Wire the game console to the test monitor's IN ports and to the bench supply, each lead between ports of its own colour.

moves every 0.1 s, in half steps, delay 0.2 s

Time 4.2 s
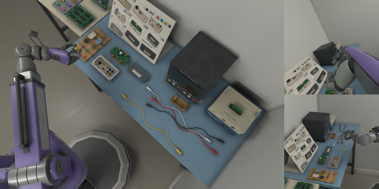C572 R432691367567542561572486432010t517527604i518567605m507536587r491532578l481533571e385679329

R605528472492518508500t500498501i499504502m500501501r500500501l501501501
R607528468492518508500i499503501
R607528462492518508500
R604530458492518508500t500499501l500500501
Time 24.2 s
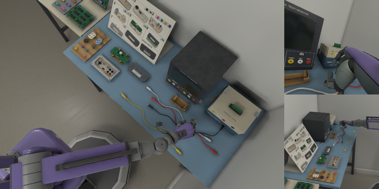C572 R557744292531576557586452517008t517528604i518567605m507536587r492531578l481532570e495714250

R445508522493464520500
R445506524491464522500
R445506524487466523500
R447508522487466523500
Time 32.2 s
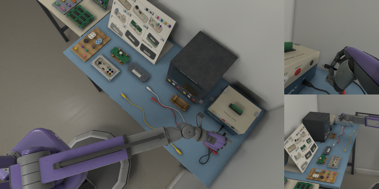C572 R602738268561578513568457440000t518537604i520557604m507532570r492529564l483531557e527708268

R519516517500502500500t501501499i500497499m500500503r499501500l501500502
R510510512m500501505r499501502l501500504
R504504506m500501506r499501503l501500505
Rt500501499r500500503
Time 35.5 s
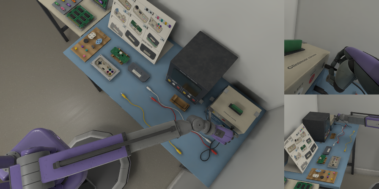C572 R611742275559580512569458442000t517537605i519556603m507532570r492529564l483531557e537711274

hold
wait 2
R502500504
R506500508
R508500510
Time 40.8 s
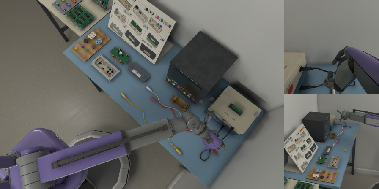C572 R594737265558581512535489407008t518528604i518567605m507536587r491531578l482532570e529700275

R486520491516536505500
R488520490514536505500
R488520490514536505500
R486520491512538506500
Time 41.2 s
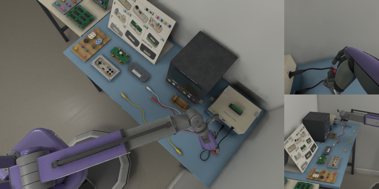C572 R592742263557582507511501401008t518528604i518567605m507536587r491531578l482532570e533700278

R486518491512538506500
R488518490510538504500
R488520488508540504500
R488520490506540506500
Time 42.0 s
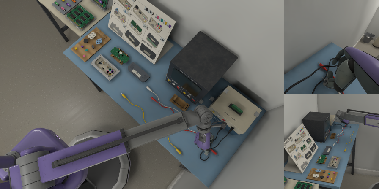C572 R586750258552585488459512410008t518528604i518567605m507536587r491531578l482532570e545703282

R494508494502518502500
R496502496500510502500
hold
hold
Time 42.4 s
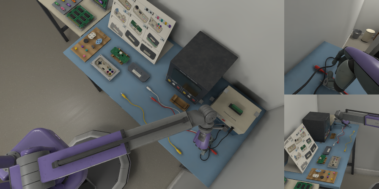C572 R585752257548586481446512417008t518528604i518567605m507536587r491531578l482532570e550705283

R502488498502498502500
R506476494502496502500
R517466483504494504500
R531466475504492506500
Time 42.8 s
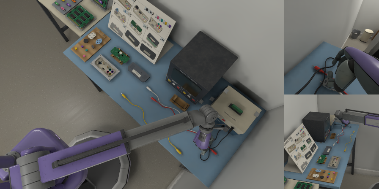C572 R586750257547587482446512416008t518528604i518567605m507536587r491531578l482532570e551703282

R547480466504492506500
R555500464504492506500
R543524468
R525542481502496502500
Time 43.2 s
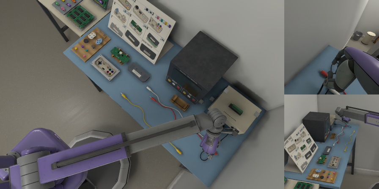C572 R594747251544589487450512414008t518528604i518567605m507536587r491531578l482532570e559699276

R504552496500498500500
R492552506
R484546513
R484536513
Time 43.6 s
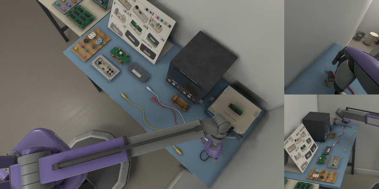C572 R597757249543589488452512413008t518528604i518567605m507536587r491531578l482532570e561707274

R488530508
R492524504
R496518502
R496512502
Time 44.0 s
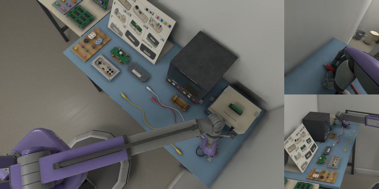C572 R595763251543589488452512413008t518528604i518567605m507536587r491531578l482532570e559713276

R498510502
Rt500502500i500500501
Rt500505500i500497501
hold
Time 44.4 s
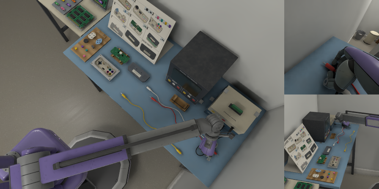C572 R594764251543589488452512413007t518528604i519565603m507536587r491531578l482532570e559714276

Rt500504500i500497501
Rt500503500i500497501
R500504502i500497501
Ri500497501
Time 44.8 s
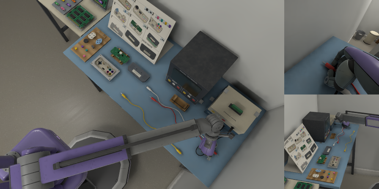C572 R594765251543589488452512413000t518534604i519560603m507536587r491531578l482532570e559714276

Rt500499499i500501501
Rt500503498i500498499m500500498r500499498l501500499
Rt500505498i500497499m500498496r500499496l501499496
Rm500498496l502499496
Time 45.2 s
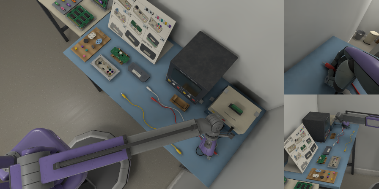C572 R594765251543589488452512413000t518534604i519558603m507536587r491531578l482532570e559714276

Rm500498496r500499496l502499496
Ri501497499m500498496r500499496l501499496
Rt500504498m500498496r500499496l501499496
Ri501496499m500499496r500499496
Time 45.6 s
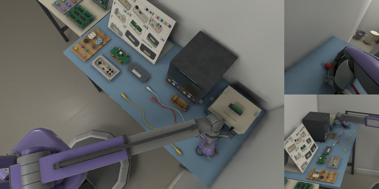C572 R594765251543589488452512413000t518536604i519558603m507534582r491530575l483531565e559714276

Ri500496499m500499496r500499496l501500498
hold
R500502500t500505498i501495498m500499496r500499496l500501498
R500498500t500505497m500499496r500499496
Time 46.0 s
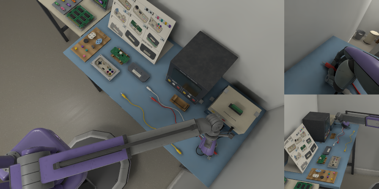C572 R594765251543589488452512413000t518536604i519558603m507532577r491529571l484530561e559714276

R498492498i501494498r500499496l500500498
R496484496m500500497r500500496l500500498
R490472492t500503498i500495498r500500496
R481462485500496500500t500502499i500497498m500501500r500501498l500501501
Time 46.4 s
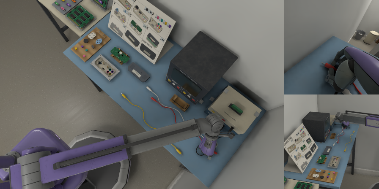C572 R594764251543589488452512413000t518537604i519558604m507531573r492528568l483530558e559713276

R469454475500490498500m500501503r500501500l500500504
R455454464498482496500m500501504r500501501
R444456456498476496500i501496498m500501504r500501501l501500504
R438462452496468496500
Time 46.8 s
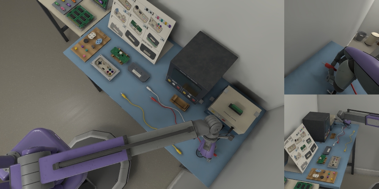C572 R588756247545589491458513410000t518537604i519558604m507532574r492529568l483531560e551706271

R436460452494464494500
R436458460492462492500m500501501r499500500l500500503
R443454470490462492500
R453450486490464492500
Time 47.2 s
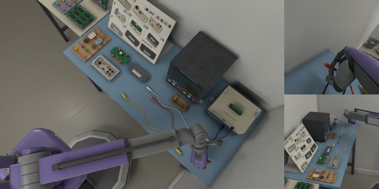C572 R577748238549587499480510403000t517536604i519558604m507533577r492530569l483531561e530700261

R468450501490464492500r500500499
R483452519490464490500
R497460534488464490500
R510468544488464492500
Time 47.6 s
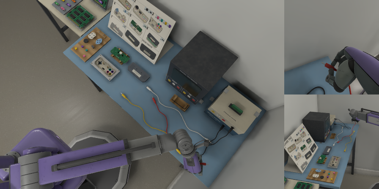C572 R570738238553584506506504400000t517536604i519558604m507534577r491530570l482531562e514695257

R520476549486464495500
R526484551486464495500
R530490553484464497500t500503498i500495498r500500498l501501500
R534496553484464497500t501504498m500499498r500500497l501500499
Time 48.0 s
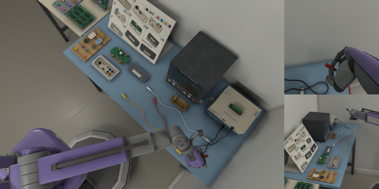C572 R573733248554583511531493405000t517536604i519558604m507534577r492530570l482531562e510694261

R536500553482464497500m500499497r500499496l501500498
R536502553482464497500i501495497r500499496
R536504555482466497500i501494497m500500497r500500496l501500499
R536508553482466497500t500505497i501494496m500500497r500500496l501500498
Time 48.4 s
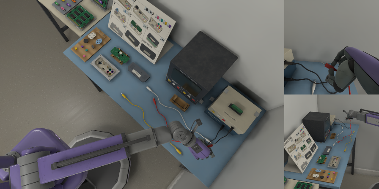C572 R580733259552584514553481417000t518536604i519558604m507533575r492529568l483531560e513696265

R536512553482466495500t500506497m500500497r500500496
R536514551482468495500i501494496m500500497
R534518549484474497500l501501499
R534522545486480497500
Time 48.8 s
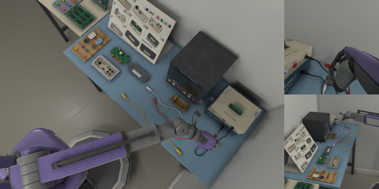C572 R588735269551585515569470434000t517536604i519557604m507533571r492529565l483530558e517700269

R532524539492486498500t501505497i501495497r500500498
R527524533t501503498i501497498m500500501l500500502
R519518523m500500503r499500501l501500504
R513512516m500500505r499500503l501500505
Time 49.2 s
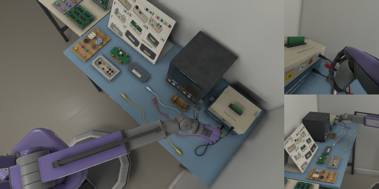C572 R594740278550585514575465444000t517537604i519558604m507533571r492529564l483531557e523705274

R506506508m500500505r499500503l501500505
Rr500500502
hold
hold
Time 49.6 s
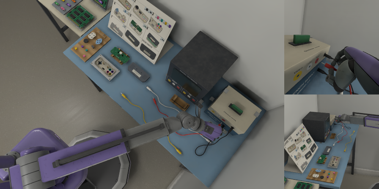C572 R596742280551585515575465444000t518537604i519558604m507533576r492529569l483531561e525707276

R504500504498496490500m500501502l501500502
R508502508497494482500
R510504512497496484500
R508500512
R508498510
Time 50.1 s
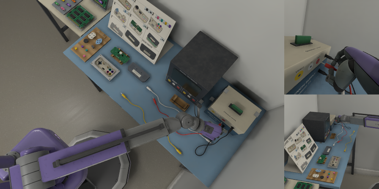C572 R597743281556581515574459446000t518537604i519558604m507534578r492529570l483530562e524711277

R506496508
R504496506
R502494506
hold
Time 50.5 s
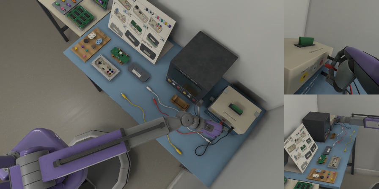C572 R599742283558580514573457446000t518537604i519558604m507534578r492529570l483530562e526711279

R500496504
Rr500500499
hold
Ri500495498m500499499l501501500
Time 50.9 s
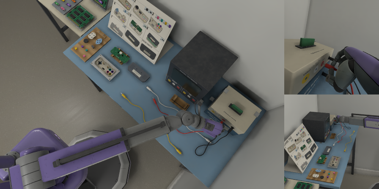C572 R599742284558580514573458446000t517537604i519558604m507534578r492529570l483530562e526711279

Rt501504498m500499497r499500497l501501499
Ri501494497m500499496l501500498
Rt501510494i502489493m500500498l501500500
Rt503518488i504483487
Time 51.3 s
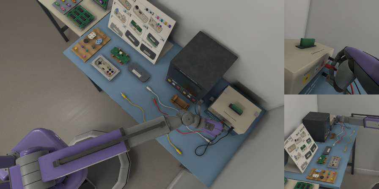C572 R599742284558580514573457446000t517537604i519558604m507533576r492529569l483531561e526711279

R502498502t504524482i504478481m500500499r500500497l500500499
Rm500500497r500500496
Ri504479482m500499496l501500498
Rt505524482i505480483r500500496l501500498
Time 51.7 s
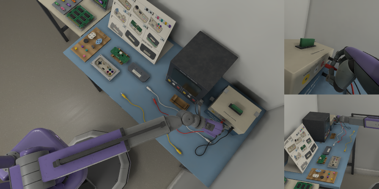C572 R600742284558580514573458446000t517537604i520556603m507533574r492529567l483531559e526710279

R502500504
R504500508m500500499
R508500512
R511500514
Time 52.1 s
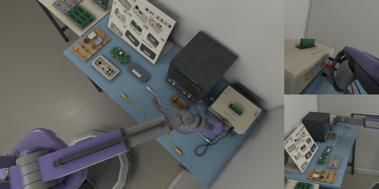C572 R600742284558580514573458446000t517538604i519556603m507532571r492529564l483531557e526711280

R510500512
R513502514
R515504517
R515504519
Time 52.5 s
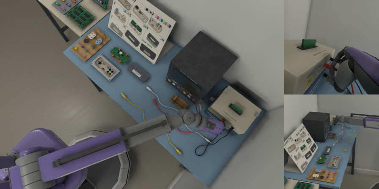C572 R601742285558580514573457446000t516538604i519556603m507532570r492529564l483531557e528711281

R517506519
R517506517
hold
hold
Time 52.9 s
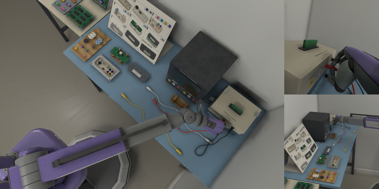C572 R602742286558580514572457446000t515538604i519556603m507532570r492529564l483531557e529711282

R510504510
R504502504
R500500502
hold
hold
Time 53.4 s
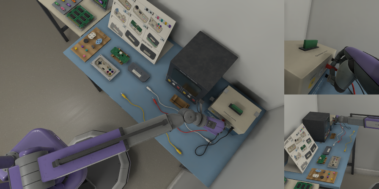C572 R602742286558580515573457446000t515538604i519556603m507532570r492529564l483531557e528711281

R500500502
R498500498
hold
Rt503519487i504483488
Rt500507496i501494496r500500499
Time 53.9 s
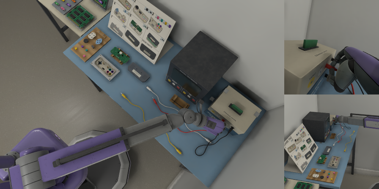C572 R602742286558580515573457446000t517538604i519556603m507532570r492529564l483531557e528711281

Rt499500500i500501500r500500499l500500499
R500500500t500499500r499500500l499500500
Rt500499500r499500500l500500501
Rt500498500i500500499r500500501l501500501
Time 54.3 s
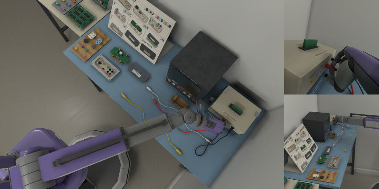C572 R602742286558580514573457446000t516536605i519559603m507532570r492529564l482531557e528711281

Rt500496501i499502501r501500500l501500500
Rt500493500i499507502m500500504r500500503l501500502
R500498500t501492501i499508502m500500507r499501505l500501508
Rt501496499i499506501m499502510r499501506l500500507
Rt502500499i500502500m499503509l500501509
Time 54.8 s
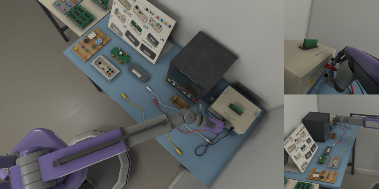C572 R602742286558580514573458446003t516530605i518564605m507532574r492529567l482530559e528711281

Rt501502499i500499500m499503509r500501503
R498496498m500501503r500501503l500501506
R494492498i500499500m500501503r500501503l500502505
R488486496m500501503r500501503l500501502
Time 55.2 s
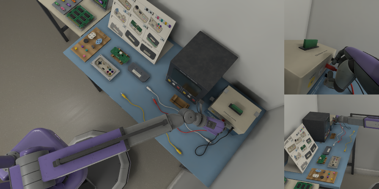C572 R602742286558580514573458446005t517530604i518566605m506535584r492531574l482531567e528711281

R480476493l501501502
R471466485r500500502
R461456475
R457456470504502502500t500498500i499502500
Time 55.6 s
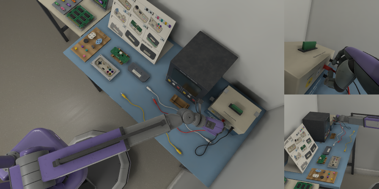C572 R598738285558580514573457446005t517530604i518565605m506536587r492532577l482532570e525707280

R457460470506506502500
R463476473510514504500
R471492481516520505500
R479508487520524507500
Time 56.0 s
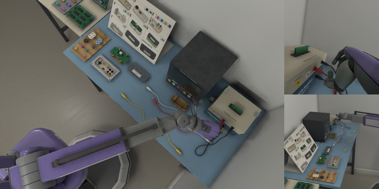C572 R590731279557581515571461442008t517529604i518567605m506536587r492531578l482532570e517700276

R486518491522528507500
R486522493522530507500
R486522495520532509500
R486522493520532509500
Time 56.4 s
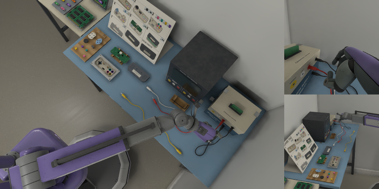C572 R587734277556581517560474424008t517528604i518567605m506536587r492531578l482532570e516700278

R488522492520534507500
R486522493518534507500
R486520495518534507500
R486522493518534507500
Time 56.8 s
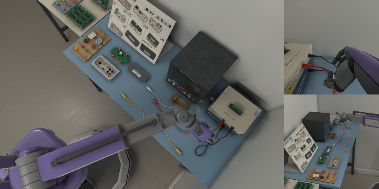C572 R584738276556581515542488410008t517528604i518567605m506536587r492531578l482532570e518700281

R486522493516534507500
R488522492514536505500
R488520494512536506500
R488522492512538506500
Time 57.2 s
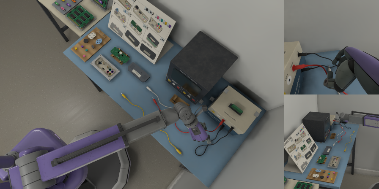C572 R581743274556582512520501402008t517528604i518567605m506536587r492531578l482532570e522701285

R486522493512538508500
R486522493510538508500
R486520495508536506500
R488520494506536506500
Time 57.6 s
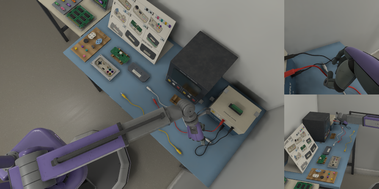C572 R578748273554584504493509401008t517528604i518567605m506536587r492531578l482532570e527702288

R490518494506532506500
R492514494504526504500
R494510496502518504500
R496504496500510502500
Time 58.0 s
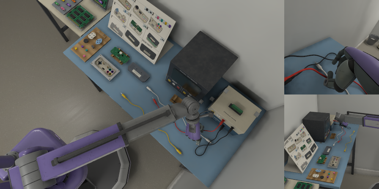C572 R576752271552585496471513405008t517528604i518567605m506536587r492531578l482532570e533704291

hold
hold
hold
R508506498500502500500
R518512493
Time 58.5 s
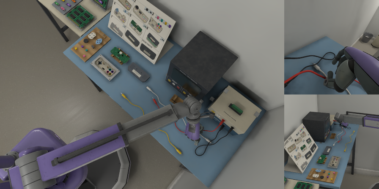C572 R576752271551586493467512406008t517528604i518567605m506536587r492531578l482532570e534705291

R532524489500504500500
R541530484500506502500
R542536486
R534532489500504500500
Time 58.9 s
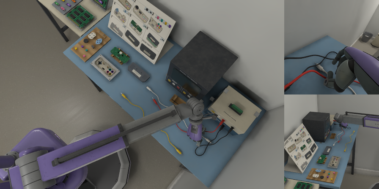C572 R582757269550586492464512407008t517528604i518567605m506536587r492531578l482532570e541709290

R520530491
R510526494
R502518498
R500510498
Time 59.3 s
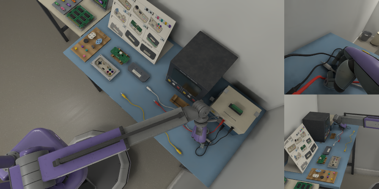C572 R587764267550586491462512408008t518528604i518567605m506536587r492531578l482532570e546714290

R502510500i500501501
Rt500504500i500498501
Rt499505500i500497501
hold
